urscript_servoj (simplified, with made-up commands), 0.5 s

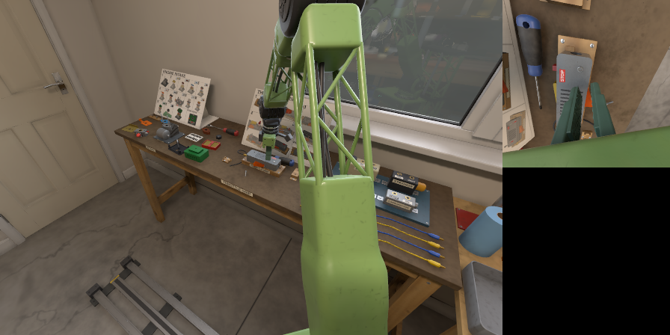R joints 5 33 109 1 38 106, 794 -64 76, 0 1 -100, -93 37 0, 16. Torso joints 577. Head -12 38. Camera 25 177 652, 77 -16 -61, -21 -98 0
servoj([0.0905, 0.5773, 1.8974, 0.0177, 0.6673, 1.8415])
rq_move(216)
set_torso([0.577])
set_head([-0.2089, 0.6617])

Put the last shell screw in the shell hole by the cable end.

servoj([0.0303, 0.6087, 1.8419, 0.0509, 0.7554, 1.0349])
set_head([-0.2114, 0.6610])
